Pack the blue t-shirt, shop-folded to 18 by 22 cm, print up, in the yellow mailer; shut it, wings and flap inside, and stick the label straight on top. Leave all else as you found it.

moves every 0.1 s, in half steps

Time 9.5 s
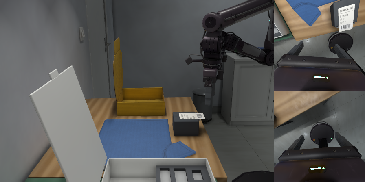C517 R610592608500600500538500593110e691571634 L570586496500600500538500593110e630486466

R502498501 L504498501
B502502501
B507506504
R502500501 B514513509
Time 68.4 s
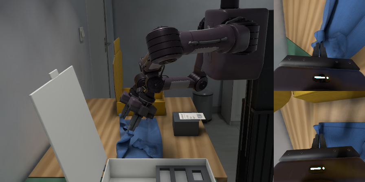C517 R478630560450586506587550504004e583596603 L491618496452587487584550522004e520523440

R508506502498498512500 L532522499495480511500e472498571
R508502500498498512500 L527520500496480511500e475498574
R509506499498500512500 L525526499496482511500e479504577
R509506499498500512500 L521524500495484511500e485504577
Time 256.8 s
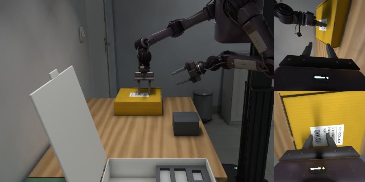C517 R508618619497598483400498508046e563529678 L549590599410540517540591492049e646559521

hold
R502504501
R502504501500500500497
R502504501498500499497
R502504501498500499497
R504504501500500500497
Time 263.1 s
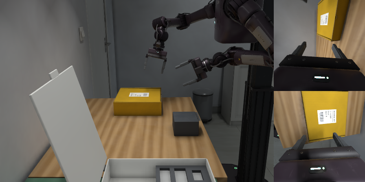C517 R524588639475595481403476508094e578520714 L555585588410541517540591493091e648551509

R535472529499498502505e526464537 L509492484500500500505
R537472530e529470534 L509490484
R537476528e527472529 L508492486
R524484518 L507496492e476500484
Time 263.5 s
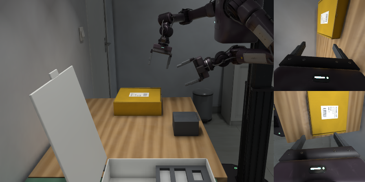C517 R531582645474595480403475508099e585513722 L556583585410541517540591493096e648548506

Le457510485
Le452514487
Le453512490
R508496502500500500504 L502498499500500500505e461508490
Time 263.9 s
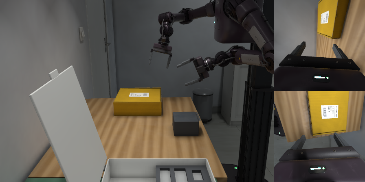C517 R531582646475595480403476507099e586512722 L556583585410541517540591493096e638550502

R525488514 L506494494e478498489
R533482523 L509492490e489494488
R523486515 Le482498490
L503498497e473504494
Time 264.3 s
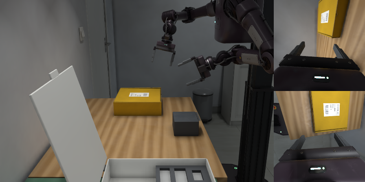C517 R536579649475595480403476507103e590511726 L558582584410541517540591493101e634549500

R498500499500500500503 L499500498500500500504e470506497
R508496507 L499498496e478502495
R526486516 L505496491
R527486515 L511494493e490496493
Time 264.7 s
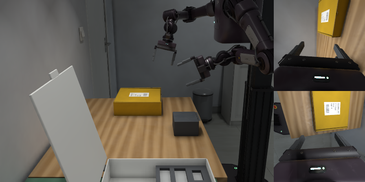C517 R539578651475595480403476508106e593510728 L557581582410541517540591493105e630549499

R515494507 Le478502495
Le471506499
R502498501 L499500498500500500503e475504501
R512494508 L502498494e487498496
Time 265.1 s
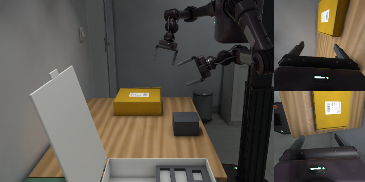C517 R540577652475595480403476507106e594509728 L558581582410541517540591493105e625550498

R521490513 L504496493e491496495
R518492510 Le484500497
L504498499e479504502
R501500498501500498504 Le479504502
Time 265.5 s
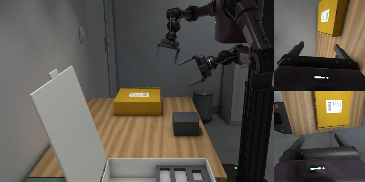C517 R543576654475595480403476508106e598508730 L558581581410541517540591492108e622550497

R502498501 L501500498
R509496505 L502498494
R513496506 Le509496499
hold
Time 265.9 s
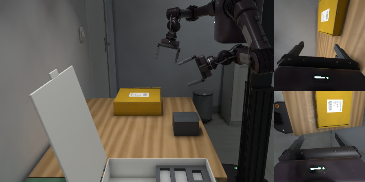C517 R544576655475595480403476508110e599508731 L558581581410541517540591493108e621549497

hold
hold
hold
hold
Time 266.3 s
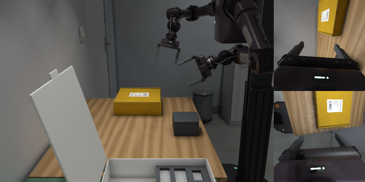C517 R544576655476595480403477507110e599508731 L558581581410541517540591493108e621549497

hold
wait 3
L502500499
hold
hold
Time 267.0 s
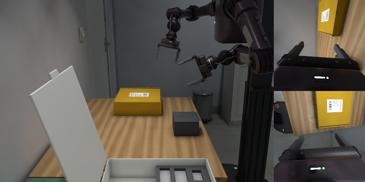C517 R544576655475595480403477507110e599508731 L558581581410541517540591493108e621549496

R502498499 L504498499
hold
hold
hold
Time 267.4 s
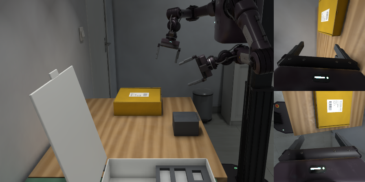C517 R544576655475595480403477507110e599508731 L559580581410541517540591493108e622549496

hold
hold
hold
hold
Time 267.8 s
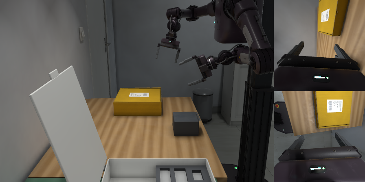C517 R544576655475595480403477507110e599508731 L559580581410541517540591493108e622549496

hold
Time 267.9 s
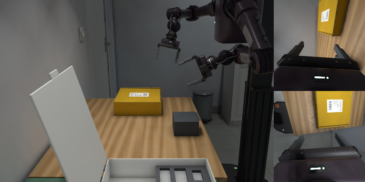C517 R544576655475595480403477507110e599508731 L559580581410541517540591493108e622549496

hold
hold
hold
hold
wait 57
done
